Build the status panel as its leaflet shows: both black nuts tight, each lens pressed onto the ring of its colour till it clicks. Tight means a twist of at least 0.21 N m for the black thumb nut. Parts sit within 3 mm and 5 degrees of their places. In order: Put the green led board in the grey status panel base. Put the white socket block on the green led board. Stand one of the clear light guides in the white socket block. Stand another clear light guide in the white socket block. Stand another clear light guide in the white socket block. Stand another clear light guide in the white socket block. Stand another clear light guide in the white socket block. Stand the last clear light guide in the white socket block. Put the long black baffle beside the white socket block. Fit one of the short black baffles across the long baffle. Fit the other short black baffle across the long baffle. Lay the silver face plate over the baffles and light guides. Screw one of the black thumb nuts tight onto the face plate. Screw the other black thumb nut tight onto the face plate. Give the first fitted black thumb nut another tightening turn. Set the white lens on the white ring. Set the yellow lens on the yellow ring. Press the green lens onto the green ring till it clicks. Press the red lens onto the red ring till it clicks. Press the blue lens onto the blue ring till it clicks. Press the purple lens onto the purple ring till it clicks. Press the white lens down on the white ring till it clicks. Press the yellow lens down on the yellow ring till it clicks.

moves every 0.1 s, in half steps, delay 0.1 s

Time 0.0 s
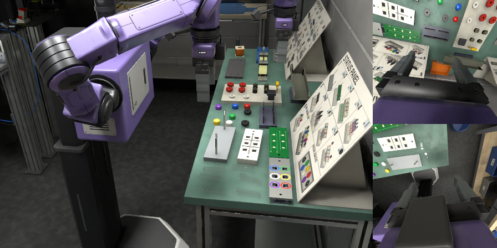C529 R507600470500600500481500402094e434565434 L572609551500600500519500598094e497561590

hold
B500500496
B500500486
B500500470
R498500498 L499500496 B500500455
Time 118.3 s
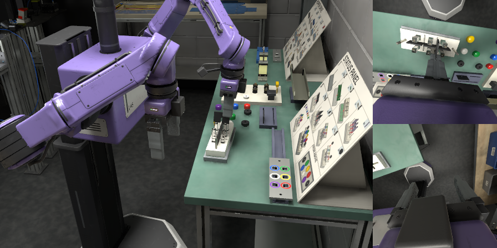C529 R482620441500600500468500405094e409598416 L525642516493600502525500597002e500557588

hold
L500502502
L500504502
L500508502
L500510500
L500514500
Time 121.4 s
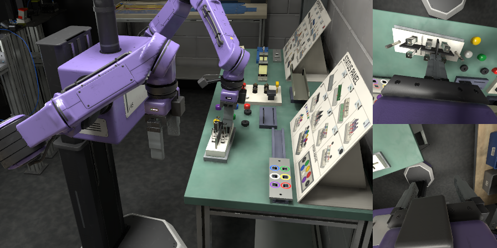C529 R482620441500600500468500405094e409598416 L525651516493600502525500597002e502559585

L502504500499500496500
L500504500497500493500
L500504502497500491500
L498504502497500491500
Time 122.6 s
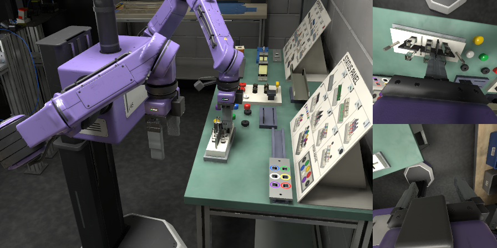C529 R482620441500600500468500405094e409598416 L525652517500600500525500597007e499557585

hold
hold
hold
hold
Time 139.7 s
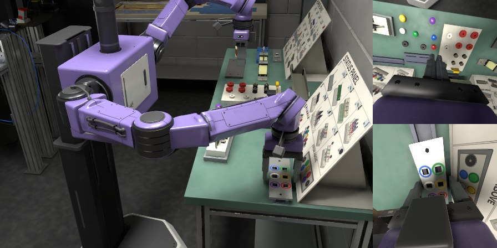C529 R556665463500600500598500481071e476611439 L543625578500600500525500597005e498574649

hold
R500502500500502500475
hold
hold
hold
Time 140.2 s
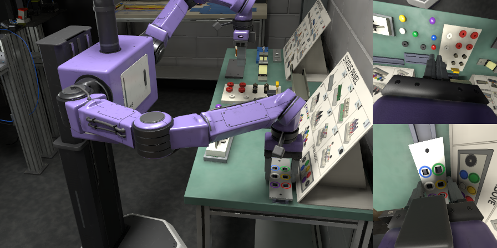C529 R556665463500600500598500480057e476611439 L543625578500600500525500597005e498574649

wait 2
R500494500
R497486506
R493472521
R485458540
R475448567498502500500
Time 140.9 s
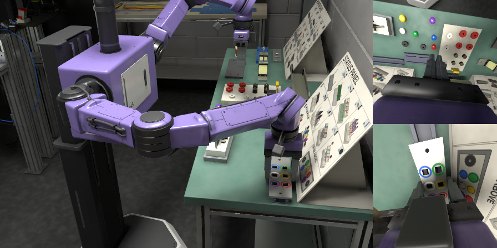C529 R556663465500600500598500480058e476609439 L543625578500600500525500597005e498574649

R467442590
R461440605500504500500e504460513
R460438611500504500500e505462517
R457438615500506500500
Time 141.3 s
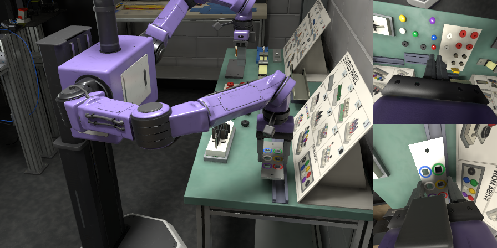C529 R551654478501600500598499479058e476603441 L543625578500600500525500597005e498574649

R457438615
R457440613502504500500
R461444605502504500500
R467454588
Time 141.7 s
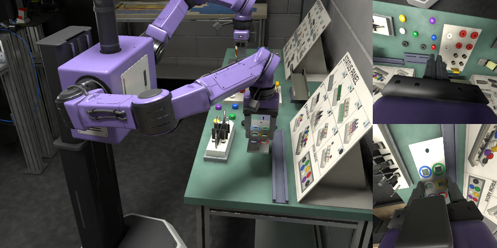C529 R544645495501600500597499476058e477596445 L543625578500600500525500597005e498574649

R475466565
R485478540e509486520
hold
hold
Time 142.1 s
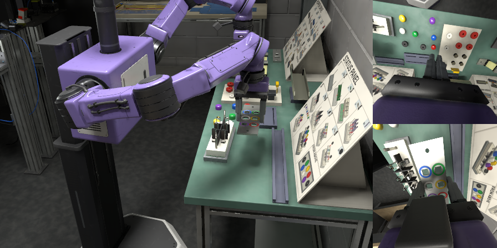C529 R541640505501600500597499475058e478592449 L543625578500600500525500597005e498574649

hold
hold
R481502507
R461504514
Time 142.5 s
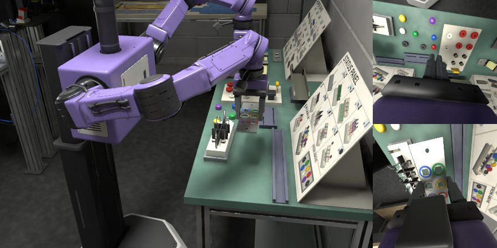C529 R540640506501600500597500475058e478592449 L543625578500600500525500597005e498574649

R433508526498502500500
R411510534e478488476
R402514539e480492476
R407518537
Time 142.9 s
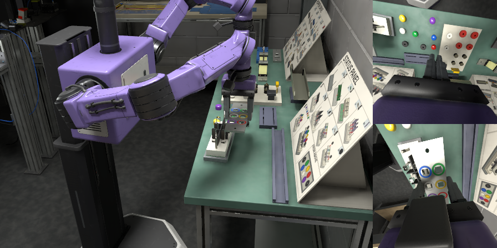C529 R529641510501600499597499474058e475591445 L543625578500600500525500597005e498574649

R431522527
R457522517
R479516507
R491510503
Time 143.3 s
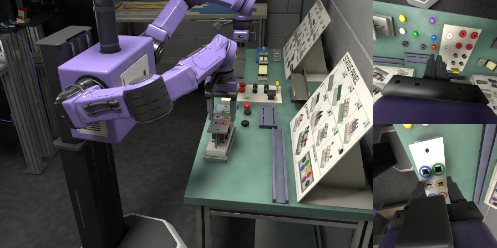C529 R520644513501600499597499474058e474590443 L543625578500600500525500597005e498574649

hold
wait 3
R500500500
R500502500
R500506500
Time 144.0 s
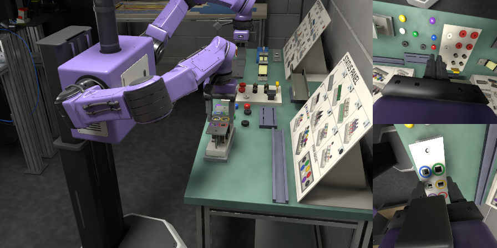C529 R520645513501600499597499474058e474591443 L543625578500600500525500597005e498574649

R498510500
R498512500500500502500
R498512500
R500510500
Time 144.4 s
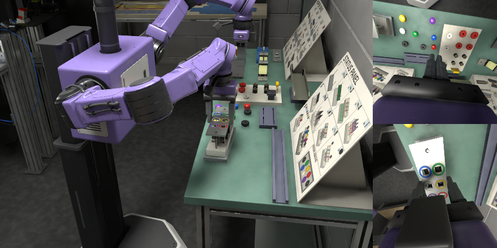C529 R519647513500600499597500474058e474591443 L543625578500600500525500597005e498574649

R500508500
R500506500
hold
hold
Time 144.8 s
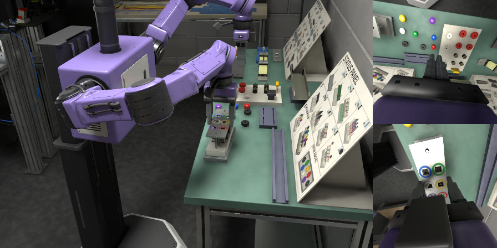C529 R520648513500600499597500474058e474592443 L543625578500600500525500597005e498574649

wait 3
R500500500
R500502498
R500506498
R500508498
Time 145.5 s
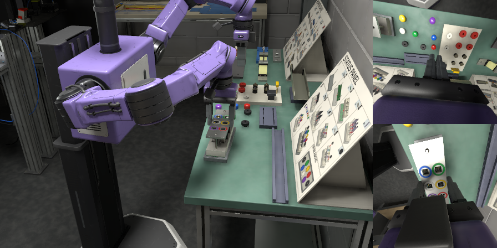C529 R520649513500600499597500474058e474592443 L543625578500600500525500597005e498574649

R500510500
R500510500
R500508500
hold
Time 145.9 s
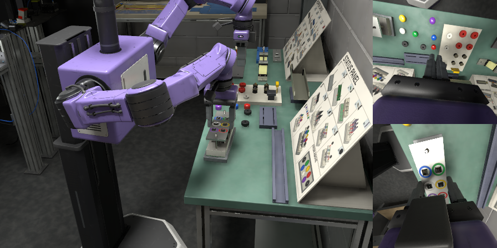C529 R520650513500600499597500474058e474593443 L543625578500600500525500597005e498574649

R500502500
hold
hold
R500502500500500500514
R500502500500500500512
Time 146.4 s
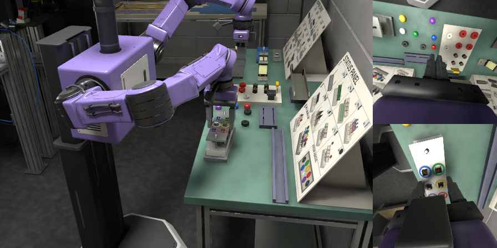C529 R520651513500600500597500474066e474593443 L543625578500600500525500597005e498574649

hold
R498500500
hold
hold
hold
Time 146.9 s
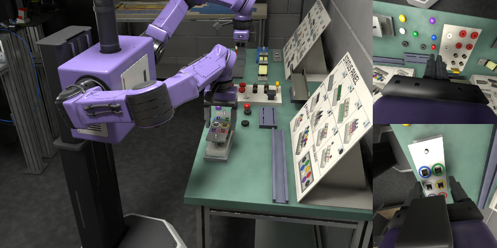C529 R519651513500600500597500474070e474593443 L543625578500600500525500597005e498574649

hold
R500492500 L500510490500496500500
R500482500 L500522476500492500506
R500462498e494484501 L500542453500482500500
R497444491e488476498 L499560431500474500512
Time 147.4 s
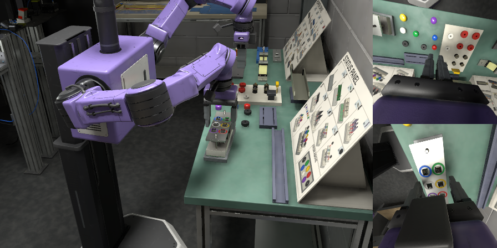C529 R519649513500600500597500474070e474592443 L543627575500600500521500598011e499573647

R492434474e476474486 L498574415500468500500
R485432453e460474471 L497584404500466500512
R476442423e443482452 L498588398500464498500
R468452399e425492435 L499590396498462498503
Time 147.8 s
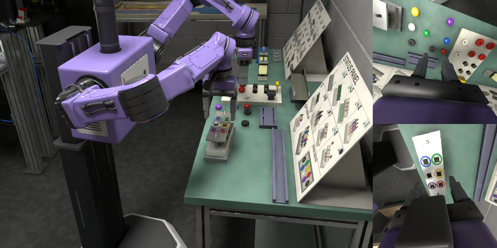C529 R518639508500600500597500474070e469588439 L543639562499600501504499600036e506570635

R462462382e415502427 L498588398498462498500
R460466374e406506428 L497582404498466500500
R458468372e404514432 L497568420498472500500
R458470372e402516439 L498552441498478500500
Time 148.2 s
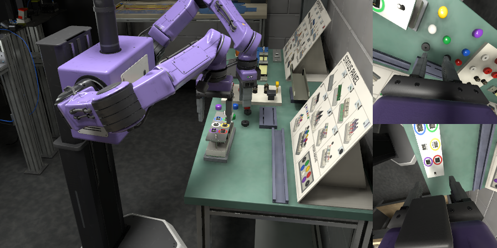C529 R512633489500600500597500474070e456589428 L543652547500600501486499599039e513569619

R458470372e403520446 L500532464
R458470372e404522454 L499516482
R459470376
R460474382
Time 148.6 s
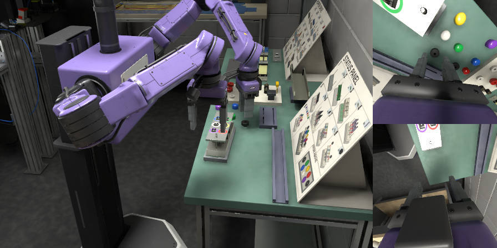C529 R506628470500600500597500474070e441592420 L543656543500600501480499598039e515569615

R467478401
R476484425
R485490455
hold
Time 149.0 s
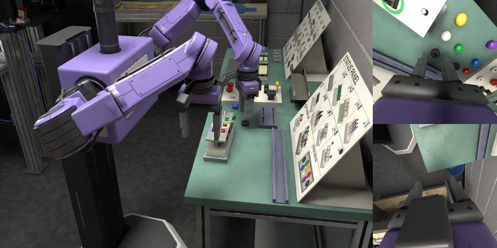C529 R502625456500600500597500474070e432594417 L543656543500600500480500598039e514569615

R497498491500500500500
hold
hold
R500500500
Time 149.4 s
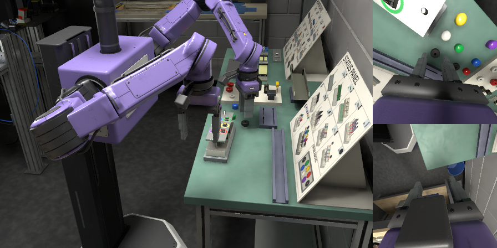C529 R502625455500600500597500474070e431595417 L543656543500600500480500598039e514569615

L500502500
L500514502
L500528502
L500546502
L500556502e519522495
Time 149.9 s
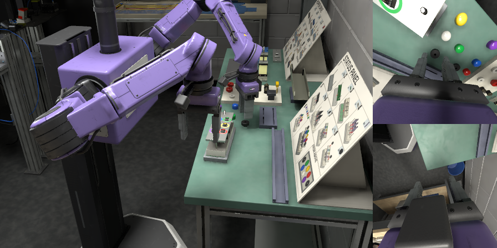C529 R502625455500600500597500474070e431595417 L543658543500600501480499598039e515570614

L500552502
L500538502
L500522502
hold
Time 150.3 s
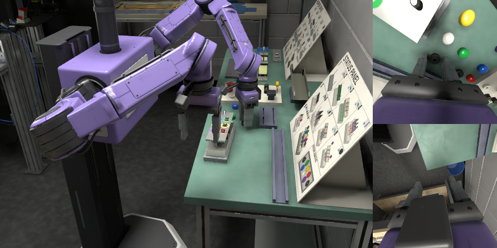C529 R502625455500600500597500474070e431595417 L543666543500600500480499598039e518573613

hold
hold
L500500500
hold
L500500500498500500476
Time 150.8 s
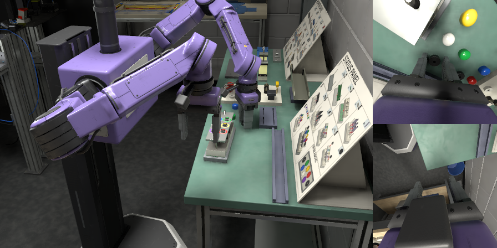C529 R502625455500600500597500474070e431595417 L543667543500600500480500598039e518573613

hold
hold
hold
hold
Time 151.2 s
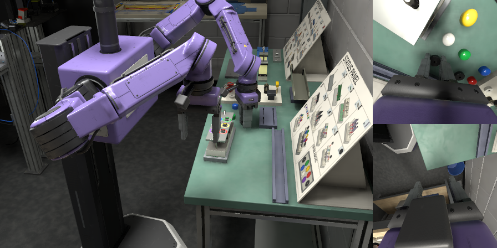C529 R502625455500600500597500474070e431595417 L543667543500600500480500598026e518573614

hold
L500492500
L500482500
L496460497500498500500
L491436494500496500500
L482408489502490500500e468462507
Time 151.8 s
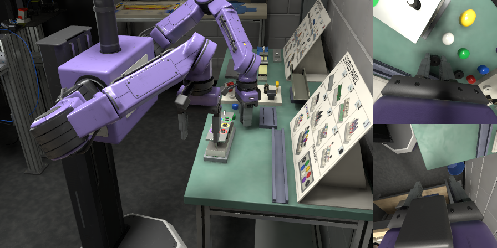C529 R502625455500600500597500474070e431595417 L543664543500600499479501598026e516571614

L470386483502486500500e459452503
L458378473502480500500e450446496
L443382464500474500500e445442487
L430408456500468500500e445444475
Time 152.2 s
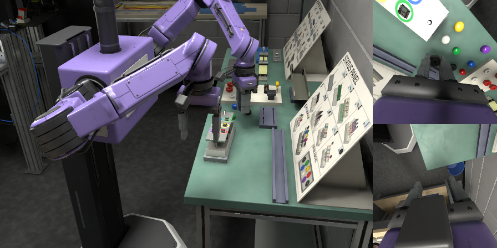C529 R502625455500600500597500474070e431595417 L539647540500600500472500596026e509563614

L421436453500462500500e449450465
L428464456500466500500
L441484464500472500500
L463494478500482502500
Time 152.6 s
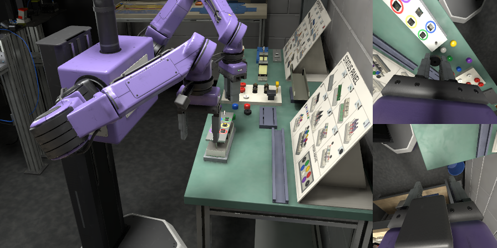C529 R502625455500600500597500474070e431595417 L528637533501600500455500589026e502557609

hold
hold
hold
hold
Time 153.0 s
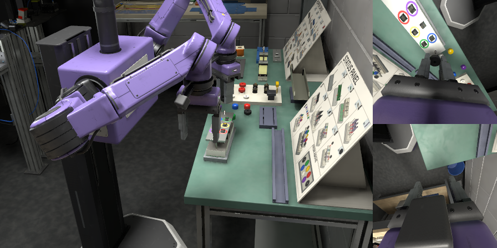C529 R502625455500600500597500474070e431595417 L524636531500600500450500586026e501556608

hold
L500510502
L500522502
L499534504500498498500
L500540502
L500536502
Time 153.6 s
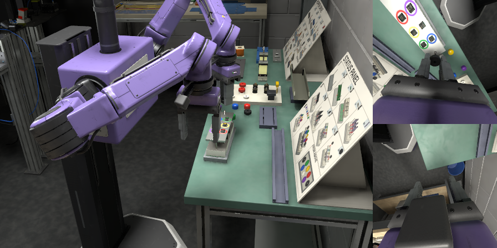C529 R502625455500600500597500474070e431595417 L524640531500600500449500586026e502556607

L500528502
hold
hold
hold
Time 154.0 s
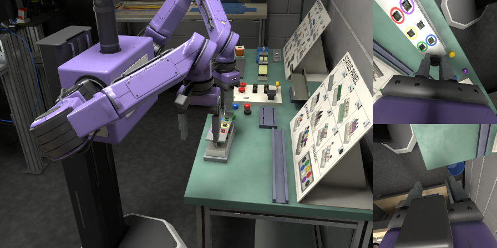C529 R502625455500600500597500474070e431595417 L524644532501600500449500586026e502556606

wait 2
L498502500
hold
L498506500500500502500
L500508500e510508502
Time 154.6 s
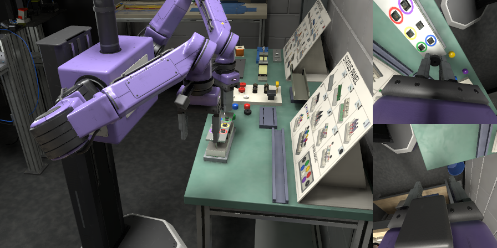C529 R502625455500600500597500474070e431595417 L524644532501600500449500586026e502556606

L500510500
L500510500
L500512500
L500512500
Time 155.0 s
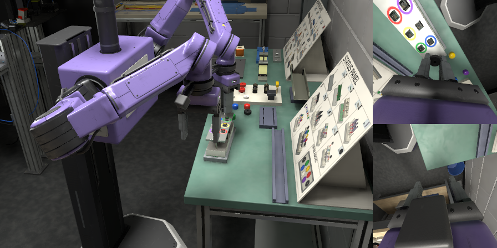C529 R502625455500600500597500474070e431595417 L524646532500600500449500586026e504557606

L500510500
L500508500
hold
L500500500
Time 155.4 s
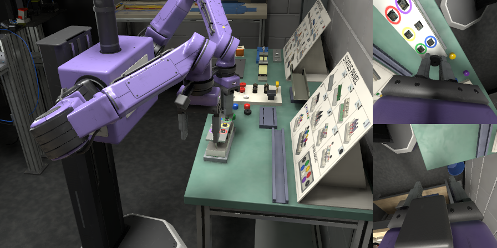C529 R502625455500600500597500474070e431595417 L524647531500600500449500586025e504558605

hold
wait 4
L500500500500546498507
L500500500498592498500e537532524
L500500500500632500500
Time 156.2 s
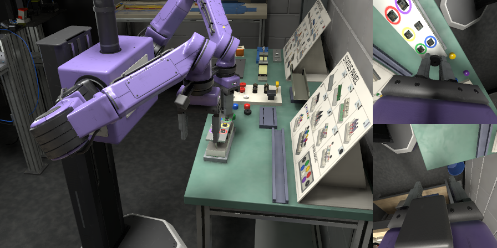C529 R502625455500600500597500474070e431595417 L524647531500600500457500590026e506559606

L500500500500648500500e559560534
L500500500500654500500
L500500500500656500500e554566527
L500500500500656500500
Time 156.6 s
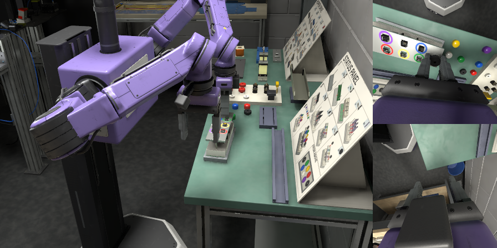C529 R502625455500600500597500474070e431595417 L524647531501600500532500595026e514568611

L500500500500656500500e545566520
L500500500500654500500
L500500502502654500500e539566512
L500500502502656500500
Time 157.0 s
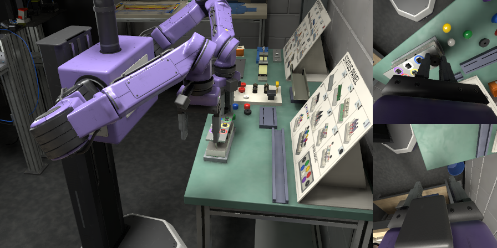C529 R502625455500600500597500474070e431595417 L524647531500600500592500540025e520578614

L500500502502656500500e533566507
L500500502500656500500
L500500500500656500500e528564505
L500500500500656500500
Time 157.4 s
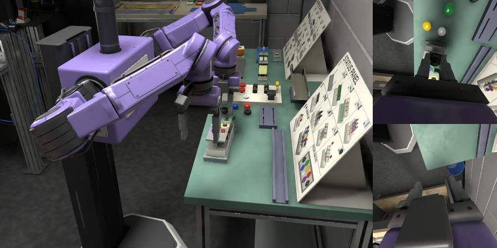C529 R502625455500600500597500474070e431595417 L524647531500600500591500460026e525587615

L500500500500656500500e522562500
L500500500500656500500
L500500500500656500500e518566499
L500500500500656500500
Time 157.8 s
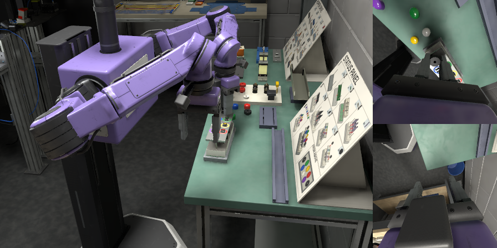C529 R502625455500600500597500474070e431595417 L524647531500600500532500405025e528596615

L500500500500656500500
L500500500500656500500e511560492
L500500500500656500500
L500502500500656500500e510568491
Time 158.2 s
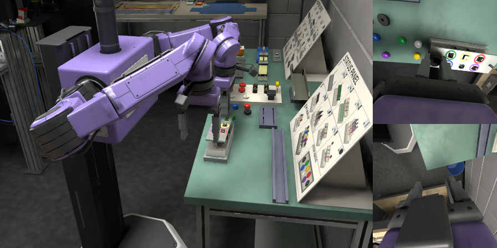C529 R502625455500600500597500474070e431595417 L524647531500600500452500412025e530605614

L500502500500656500500
L500502500500656500500e505570483
L500502500500656500500
L500502500500656500500
